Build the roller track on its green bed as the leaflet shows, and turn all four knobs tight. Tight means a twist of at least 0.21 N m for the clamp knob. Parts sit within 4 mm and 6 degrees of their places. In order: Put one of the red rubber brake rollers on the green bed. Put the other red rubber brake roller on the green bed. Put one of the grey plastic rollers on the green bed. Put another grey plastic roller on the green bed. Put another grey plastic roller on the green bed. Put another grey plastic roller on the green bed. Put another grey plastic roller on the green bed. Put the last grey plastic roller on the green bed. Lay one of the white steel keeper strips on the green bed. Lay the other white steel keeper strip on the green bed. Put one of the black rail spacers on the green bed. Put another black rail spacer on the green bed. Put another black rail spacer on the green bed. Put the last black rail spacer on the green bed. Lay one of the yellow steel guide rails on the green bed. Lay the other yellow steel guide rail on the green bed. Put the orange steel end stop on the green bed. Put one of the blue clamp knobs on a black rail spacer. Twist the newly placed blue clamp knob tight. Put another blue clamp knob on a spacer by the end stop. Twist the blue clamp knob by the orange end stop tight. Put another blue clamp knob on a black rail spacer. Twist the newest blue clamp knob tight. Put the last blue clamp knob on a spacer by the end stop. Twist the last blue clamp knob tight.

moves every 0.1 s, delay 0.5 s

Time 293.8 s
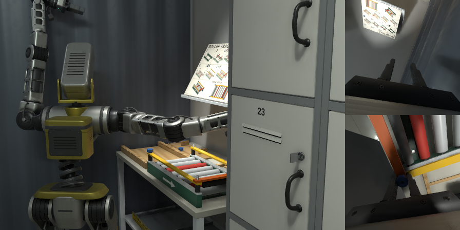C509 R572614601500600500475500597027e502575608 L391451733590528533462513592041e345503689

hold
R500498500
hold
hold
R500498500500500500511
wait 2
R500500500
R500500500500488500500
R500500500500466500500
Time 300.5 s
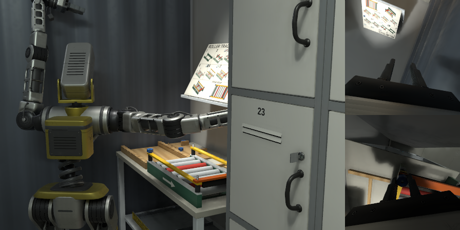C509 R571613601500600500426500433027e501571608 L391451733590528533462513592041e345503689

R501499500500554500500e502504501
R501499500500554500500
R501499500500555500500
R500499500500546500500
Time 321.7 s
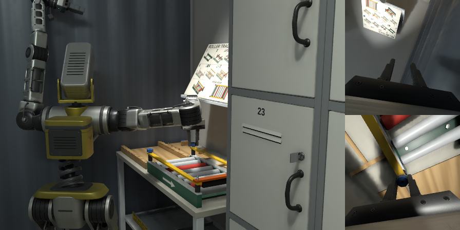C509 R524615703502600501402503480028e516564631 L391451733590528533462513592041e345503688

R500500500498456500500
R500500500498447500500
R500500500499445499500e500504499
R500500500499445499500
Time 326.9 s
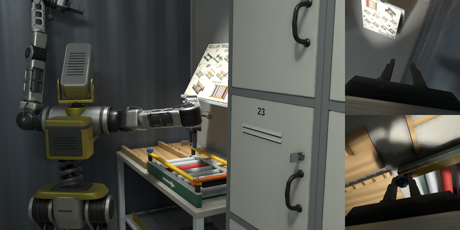C509 R524616703503600500519500402027e517566631 L391451733590528533462513592041e344503689

R500499501503552500500
R500499501502539500500
R500499501501524500500
R500499501501511500500
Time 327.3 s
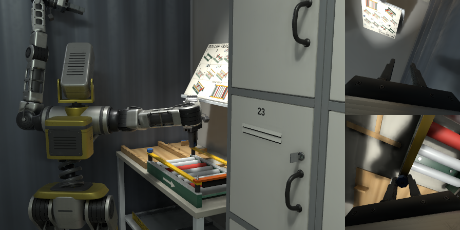C509 R524616703503600500432502427027e517565631 L391451733590528533462513592041e345503688

hold
hold
R500499501501500499511
hold
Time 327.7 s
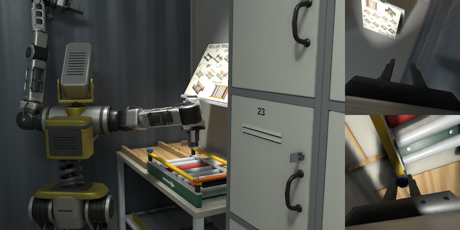C509 R524616703502600500403502477027e516564631 L391451733590528533462513592041e346503688

hold
hold
R500501499500496500500e500504499
R500501500499477500500e501505500
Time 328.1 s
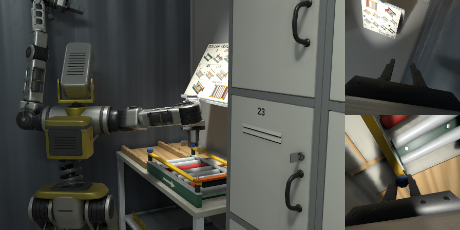C509 R524616703502600500402502480028e516563631 L391451733590528533462513592041e346503688

R500500500499456500500
R500500500498447499500
R500500500498445499500e501504501
R500500500498445499500
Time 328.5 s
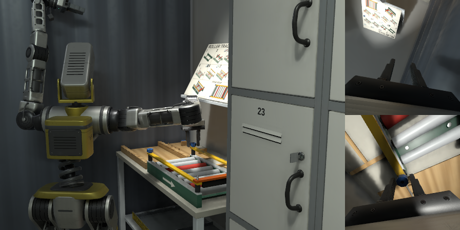C509 R524615703503600501402503478038e516564630 L391451733590528533462513592041e345503689

R500500500499445499500
R500500500499445500500
R500500500498445500500e501504500
R500500500498445499500
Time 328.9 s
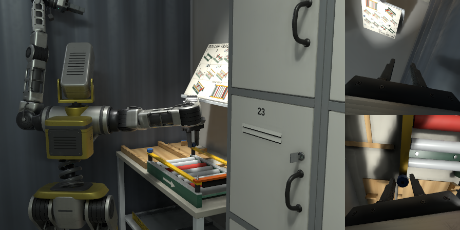C509 R524615703503600501434503425038e516565630 L391451733590528533462513592041e345503688

R500500500499445499500
R500500499499445499500e500503499
R500500500498445499500 Le500500500
R500500500498445499500
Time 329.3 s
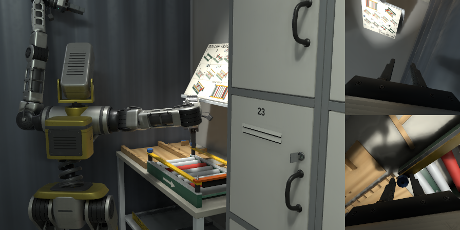C509 R524615703502600501522501402038e517566631 L391451733590528533462513592041e345503689

R500500500498445500500
R500500500499445500500
R500500500499445499500e500503500
R500500500499445499500
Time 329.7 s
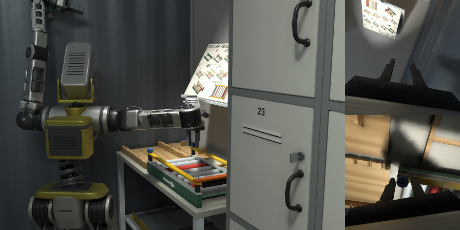C509 R524615703503600501587498450038e517567631 L391451733590528533462513592041e346503688

R500500500498445499500
R500500500498445499500
R500500500498445500500e501504501
R500500500498445500500
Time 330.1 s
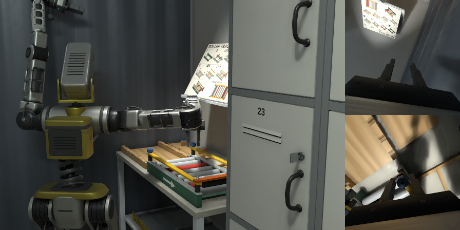C509 R524615703503600501598497521038e517567631 L391451733590528533462513592041e345503689

R500500500499448499500
R500500500499461499500
R500500500499476500500
R500500500500489500500
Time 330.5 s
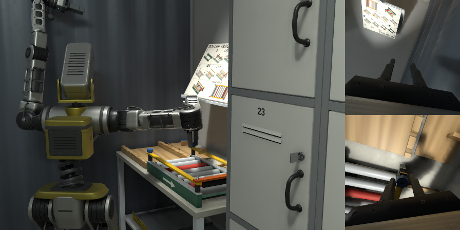C509 R524615703503600501541498591038e517568631 L391451733590528533462513592041e345503689

R500500500500497500500
hold
R500500500500500500480
hold
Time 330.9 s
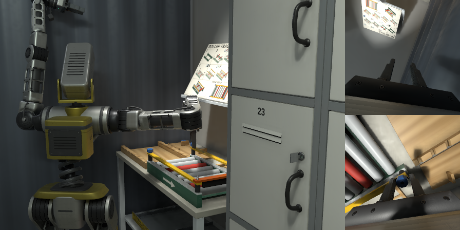C509 R524615703503600501483499599038e517568631 L391451733590528533462513592041e345503689

hold
hold
R500500501500504500500
R500500501501523500500e501503501
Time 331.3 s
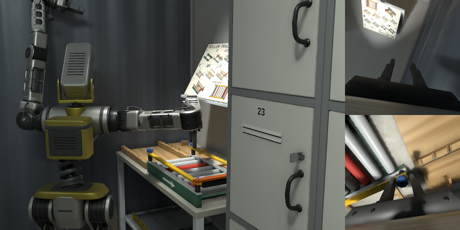C509 R524615703503600501480499598034e517568631 L391451733590528533462513592041e345503689

R500500501502544501500
R500500501502553501500
R500500501502555501500
R500500501503555500500e499500498
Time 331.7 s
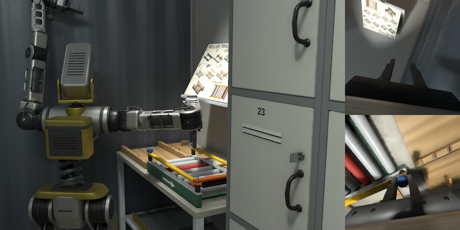C509 R524615703503600501482500598027e517568631 L391451733590528533462513592041e345503689

R500500501503555500500
R500500501503555500500
R500500501503555500500e499499498
R500499501503555500500
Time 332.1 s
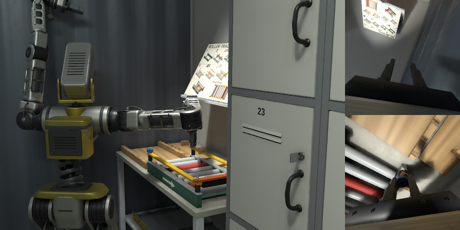C509 R524615703503600500543499590027e517568631 L391451733590528533462513592041e346503688

R500499501502555500500
R500499501502555500500e500500500
R500499501502555500500
R500499501502555500500
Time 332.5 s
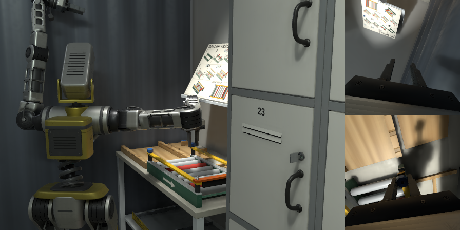C509 R524616703502600500598498518027e517568631 L391451733590528533462513592041e345503689

R500499501502556500500
R500499501503556500500e499499498
R500499501503555500500
R500499501502555501500
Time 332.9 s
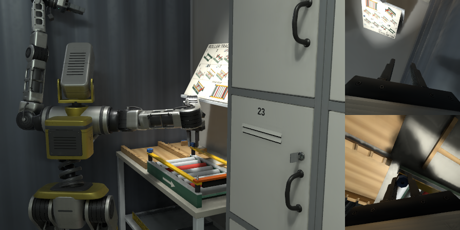C509 R524616703502600500580498440027e517567631 L391451733590528533462513592041e345503689

R500499501502555501500e500499499
R500499501503555500500 Le500500500
R500499501503555500500
R500499501503555500500
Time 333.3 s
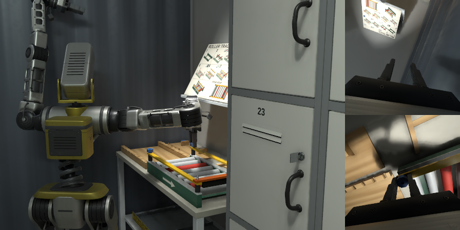C509 R524616703503600501509500400027e517566631 L391451733590528533462513592041e345503689

R500499501503552500500
R500499501502539500500e499499497
R500499501502524500500
R500499501501511500500
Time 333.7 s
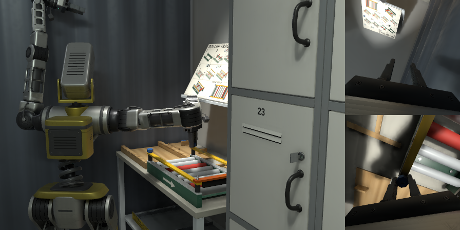C509 R524616703503600500432502427027e517565631 L391451733590528533462513592041e345503689

hold
hold
R500499501501500500511
hold
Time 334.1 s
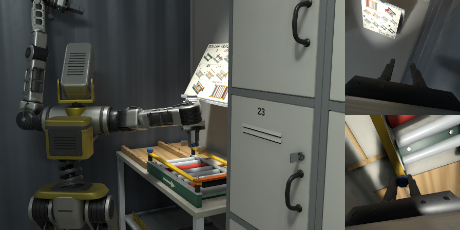C509 R524616703502600500403502477027e516564631 L391451733590528533462513592041e345503689

hold
hold
R500501499500496499500
R500500499499477499500
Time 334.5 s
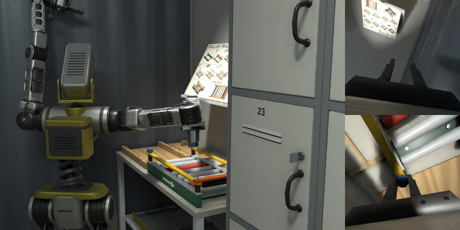C509 R524616703502600501402502480029e516564630 L391451733590528533462513592041e345503689

R500500500498456499500e501504500
R500500500498447500500
R500500500499445500500
R500500500499445499500e500502499
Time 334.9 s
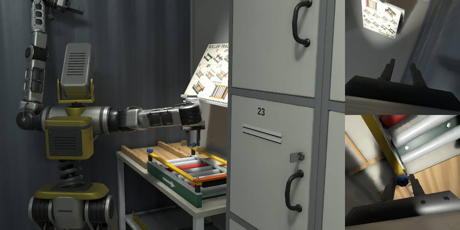C509 R524615703503600501403503478038e516564630 L391451733590528533462513592041e345503689

R500500500498445499500
R500500500498445499500
R500500500499445499500e500504500
R500500500499445499500 Le501500499
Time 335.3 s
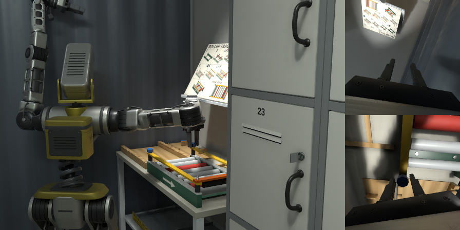C509 R524615703502600501442503418038e516565630 L391451733590528533462513592041e345503689

R500500500498445499500
R500500500498445499500
R500500500498445500500e501504500
R500500500498445500500
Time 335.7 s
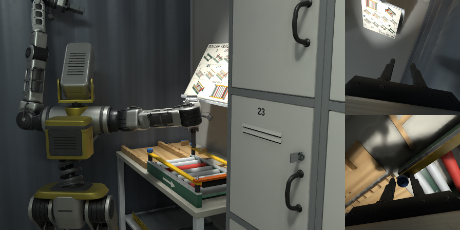C509 R524615703503600501522501402038e517566630 L391451733590528533462513592041e344503689

R500500500499445499500
R500500500499445499500
R500500500499445499500e500504500
R500500500498445500500
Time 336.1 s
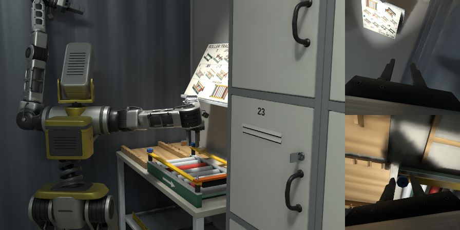C509 R524615703503600501581498442038e517566630 L391451733590528533462513592041e345503689

R500500500498445499500
R500500500498445499500
R500500500498445499500e501503501
R500500500499445500500
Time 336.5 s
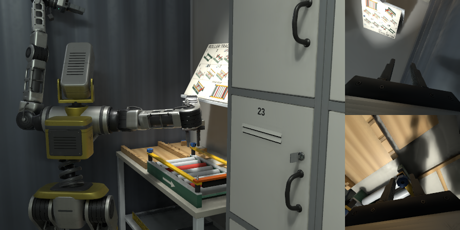C509 R524615703503600501595497531038e517568630 L391451733590528533462513592041e345503689

R500500500499448500500
R500500500499461499500
R500500500499476499500
R500500500499489500500
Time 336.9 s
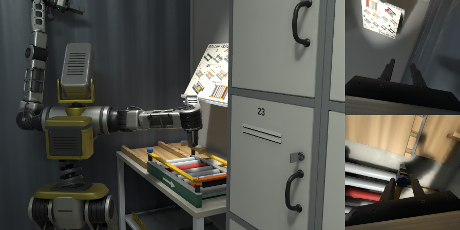C509 R524615703503600501541498591038e517568631 L391451733590528533462513592041e345503689

hold
hold
R500500500500500500481
hold
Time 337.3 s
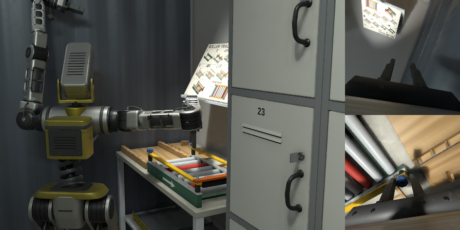C509 R524615703503600502486499599038e517568630 L391451733590528533462513592041e345503689

hold
hold
R500500500501504500500e500504500
R500500500501523500490e500503499
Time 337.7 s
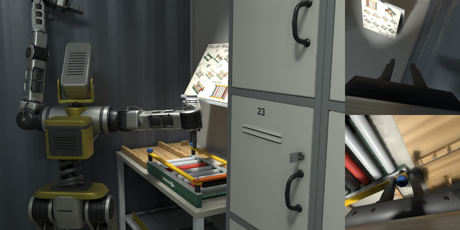C509 R524615703503600501480500598036e517568631 L391451733590528533462513592041e345503689

R500500501502544501500
R500500501502553501500
R500500501503555500500e499500498
R500500501503555500500
R500500501503555500500
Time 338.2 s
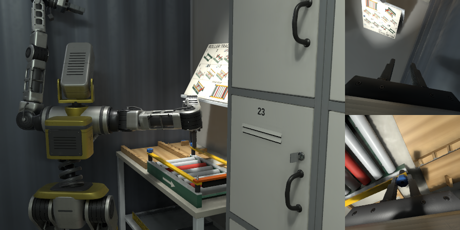C509 R524615703503600501482500598027e517569631 L391451733590528533462513592041e345503689

R500500501503555500500
R500500501503555500500e499500498
R500500501503555500500 Le502499499
R500500501503555500500
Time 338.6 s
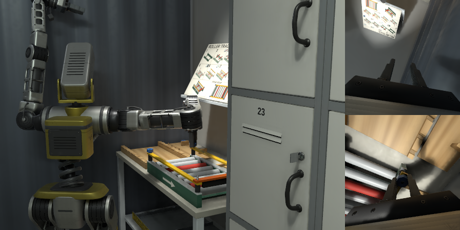C509 R524615703503600500561498579027e517568631 L391451733590528533462513592041e345503689

R500500501502555500500
R500500501502555500500e500500499
R500500501502555500500 Le499500500
R500500501502555500500
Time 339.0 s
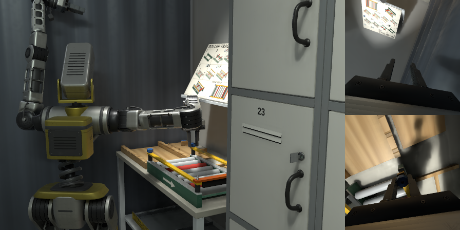C509 R524615703502600500600498508027e517568631 L391451733590528533462513592041e345503689

R500500501502555501500
R500500501503556501500
R500500501503556501500e499499499
R500500501502555501500
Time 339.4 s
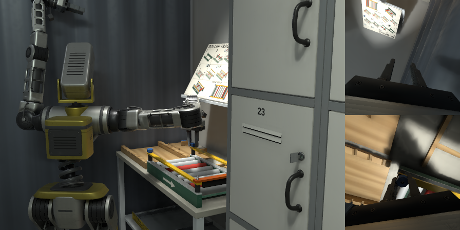C509 R524615703503600501573498432027e517567631 L391451733590528533462513592041e345503688

R500500501502555500500
R500500501503555500500e499499498
R500500501503555500500
R500500501503552500500
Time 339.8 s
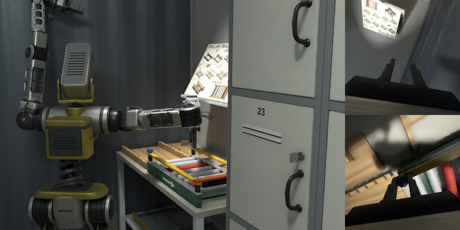C509 R524615703503600501498501400027e517566631 L391451733590528533462513592041e345503689

R500500501502539500500
R500499501502524500500
R500499501502511500500
hold
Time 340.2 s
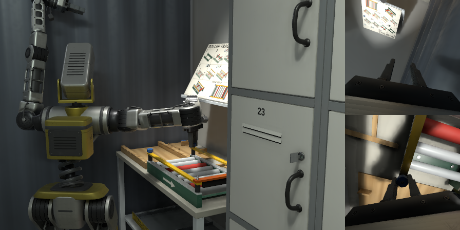C509 R524616703503600500425502434027e517565631 L391451733590528533462513592041e344503689

hold
R500499501501500499511
hold
hold
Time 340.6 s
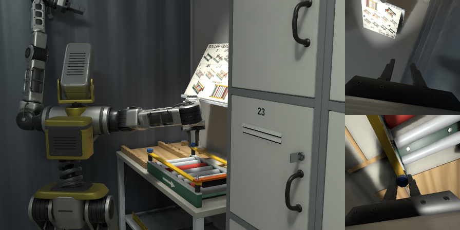C509 R524616703502600500402502479027e516564630 L391451733590528533462513592041e344503689

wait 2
R500500500
R500501499500496500500e501505501
R500501499499477500500
R500500500499456499500
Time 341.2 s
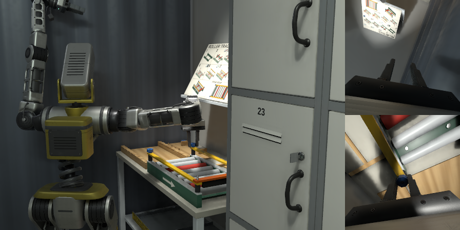C509 R524616703502600501402502480029e516564630 L391451733590528533462513592041e344503689

R500500500498447499500
R500500500498445499500e501503501
R500500500498445499500
R500500500499445499500
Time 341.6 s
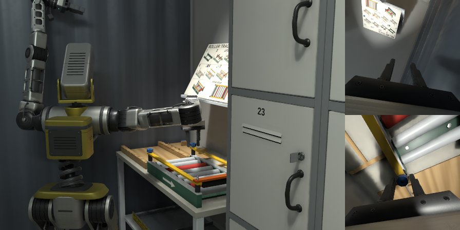C509 R524615703503600501404503473038e516565630 L391451733590528533462513592041e345503688

R500500500499445499500e500503499
R500500500498445499500
R500500500498445500500
R500500500498445500500e500502499
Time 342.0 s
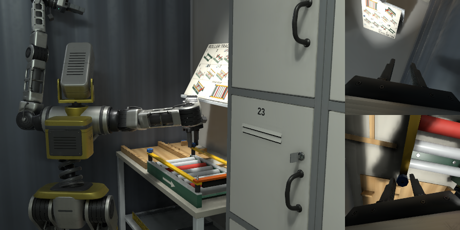C509 R524615703503600501442502418038e516565630 L391451733590528533462513592041e345503688

R500500500499445499500
R500500500499445499500
R500500499498445499500e501504500
R500500500498445499500
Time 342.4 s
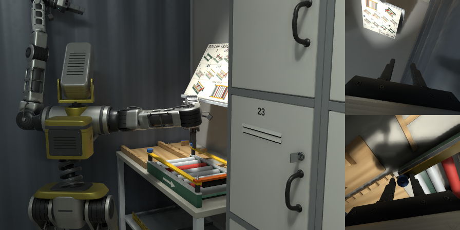C509 R524615703503600501532500405038e517566631 L391451733590528533462513592041e345503688

R500500500499445500500
R500500500498445500500
R500500500498445499500e501504501
R500500500499445499500
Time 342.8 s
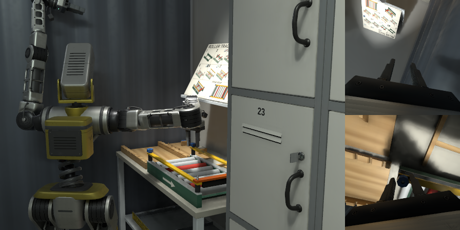C509 R524615703503600501587498451038e517566630 L391451733590528533462513592041e344503689

R500500500499445499500
R500500500498445499500
R500500500498445499500e501504502
R500500500498448500500
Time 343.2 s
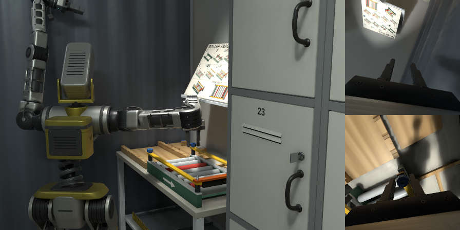C509 R524615703503600501591497541038e517568631 L391451733590528533462513592041e346503688

R500500500499461500500
R500500500500476500500
R500500500500489500500
hold
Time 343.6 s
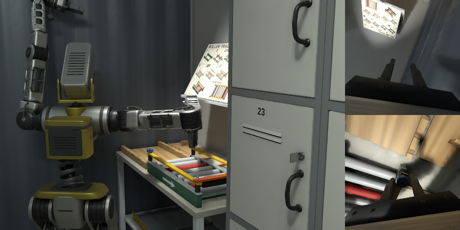C509 R524615703503600501531498595038e517569631 L391451733590528533462513592041e346503688

hold
R500500500500500500481
hold
hold
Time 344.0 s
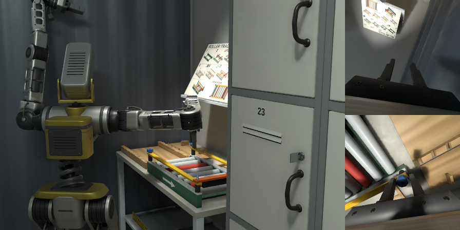C509 R524615703503600502481499598038e517569630 L391451733590528533462513592041e346503688

hold
R500500500500504500500
R500500500501523500500
R500500500501544500500e500501500
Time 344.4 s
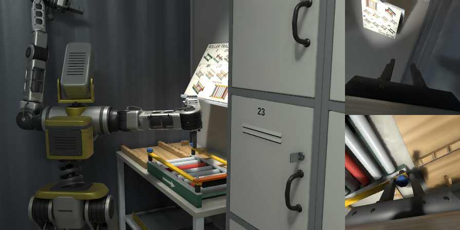C509 R524615703503600501480499598027e517569630 L391451733590528533462513592041e346503688

R500500501502553501500
R500500501503555501500
R500500501503555500500
R500500500502555500500e500500500
